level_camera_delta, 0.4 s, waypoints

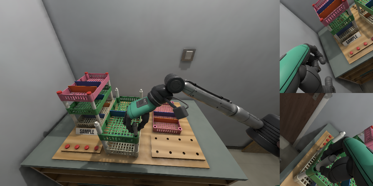R -15 318 225, -9 100 -1, -99 -9 -12, 9, tips 15 36 124, 23 61 126, 6 59 125, -10 43 56, -22 42 51. L -465 200 79, 0 100 0, -5 0 -100, 19, tips 17 -23 107, 17 -71 107, 7 -44 74, -10 -40 66, -21 -39 60. Base. Camera 1443, 0 56 83, 100 0 0

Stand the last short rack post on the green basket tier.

R502503502497500505491t503525490i497486495m500489495r500500501l501500500 L500500500500500500501t500500500i500500500m500500501r500500500l500500500 B500500500
